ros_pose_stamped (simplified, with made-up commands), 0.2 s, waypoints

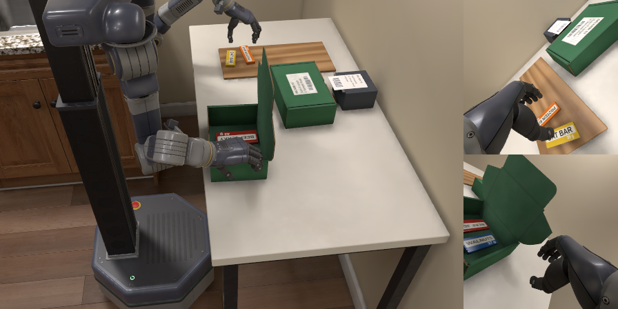R 317 -372 154, 32 10 -94, 88 33 33, 45, tips 15 17 125, 21 76 125, 4 77 126, -13 77 122, -28 80 109. L 413 297 113, -1 5 -100, -100 8 1, 68, tips 15 -5 125, 21 -89 125, 4 -89 125, -13 -89 122, -27 -91 108. Base. Camera 205 -1135 973, 8 70 -71, 99 -12 0
right_pose: {position: {x: 0.3175, y: -0.3724, z: 0.1541}, orientation: {x: 0.563, y: 0.809, z: 0.132, w: 0.104}}
right_gripper: {position: 0.0448}
right_thumb: {thumb_x: 0.0148, thumb_y: 0.0168, thumb_z: 0.1247}
right_index: {index_x: 0.0206, index_y: 0.0764, index_z: 0.1253}
right_middle: {middle_x: 0.0038, middle_y: 0.0768, middle_z: 0.1257}
right_ring: {ring_x: -0.0127, ring_y: 0.0772, ring_z: 0.1215}
right_little: {little_x: -0.0278, little_y: 0.0795, little_z: 0.1089}
left_pose: {position: {x: 0.4128, y: 0.2970, z: 0.1134}, orientation: {x: -0.679, y: 0.733, z: 0.019, w: 0.014}}
left_gripper: {position: 0.0685}
left_thumb: {thumb_x: 0.0152, thumb_y: -0.0053, thumb_z: 0.1247}
left_index: {index_x: 0.0207, index_y: -0.0889, index_z: 0.1254}
left_middle: {middle_x: 0.0040, middle_y: -0.0887, middle_z: 0.1250}
left_ring: {ring_x: -0.0126, ring_y: -0.0892, ring_z: 0.1216}
left_little: {little_x: -0.0274, little_y: -0.0914, little_z: 0.1083}
base: {forward: 0.0000, left: 0.0000, turn_left: 0.000}

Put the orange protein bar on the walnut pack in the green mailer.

right_pose: {position: {x: 0.3177, y: -0.3721, z: 0.1544}, orientation: {x: 0.563, y: 0.809, z: 0.132, w: 0.104}}
right_gripper: {position: 0.0454}
right_thumb: {thumb_x: 0.0149, thumb_y: 0.0170, thumb_z: 0.1247}
right_index: {index_x: 0.0215, index_y: 0.0772, index_z: 0.1258}
right_middle: {middle_x: 0.0039, middle_y: 0.0772, middle_z: 0.1259}
right_ring: {ring_x: -0.0127, ring_y: 0.0775, ring_z: 0.1215}
right_little: {little_x: -0.0279, little_y: 0.0795, little_z: 0.1089}
left_pose: {position: {x: 0.4319, y: 0.3335, z: 0.1075}, orientation: {x: -0.739, y: 0.673, z: 0.024, w: 0.022}}
left_gripper: {position: 0.0681}
left_index: {index_x: 0.0207, index_y: -0.0891, index_z: 0.1253}
left_middle: {middle_x: 0.0040, middle_y: -0.0888, middle_z: 0.1250}
left_ring: {ring_x: -0.0125, ring_y: -0.0891, ring_z: 0.1216}
base: {forward: -0.0001, left: -0.0001, turn_left: 0.000}
